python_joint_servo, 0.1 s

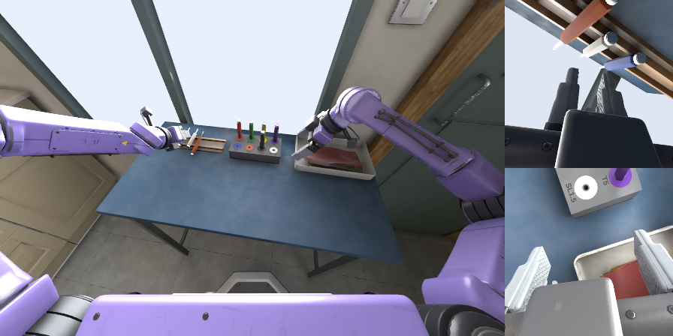R joints 89 57 102 104 -55 -86 -1, 545 -163 109, 23 44 -87, 94 -32 9, 93. L joints 148 32 10 112 -148 -17 -37, 629 268 78, 78 -13 -61, -8 95 -31, 23. Torso joints 608. Base. Head 0 52. Camera 125 0 517, 62 0 -79, 0 -100 0
right.servo_j([1.546, 0.999, 1.786, 1.817, -0.965, -1.501, -0.020])
right.gripper.move(0.093)
left.servo_j([2.583, 0.564, 0.177, 1.955, -2.578, -0.289, -0.644])
left.gripper.move(0.023)
torso.move(0.608)
base.move(0.000, 0.000, 0.000)
head.move(0.000, 0.908)

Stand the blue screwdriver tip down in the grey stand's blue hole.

right.servo_j([1.546, 0.999, 1.786, 1.817, -0.964, -1.501, -0.020])
left.servo_j([2.539, 0.578, 0.175, 1.892, -2.588, -0.251, -0.856])
head.move(-0.003, 0.910)
